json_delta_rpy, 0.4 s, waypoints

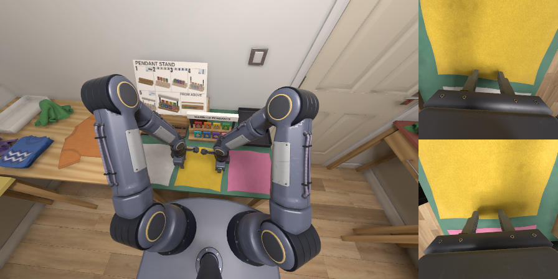R 373 -22 26, 0 0 -100, 100 0 0, 45. L 380 187 25, 0 0 -100, -100 0 0, 44. Base. Head 5 55. Camera 46 7 759, 57 5 -82, 9 -100 0

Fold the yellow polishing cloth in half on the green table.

{"right": {"position": {"x": -0.5, "y": -0.8, "z": -10.9}, "rotation": {"roll": 0.0, "pitch": -0.1, "yaw": -0.1}}, "left": {"position": {"x": -0.4, "y": -0.2, "z": -11.6}, "rotation": {"roll": 0.1, "pitch": -0.2, "yaw": 0.0}}, "base": {"forward": -0.1, "left": 0.0, "turn_left": 0.0}, "head": {"pan": 0.0, "tilt": -0.1}}
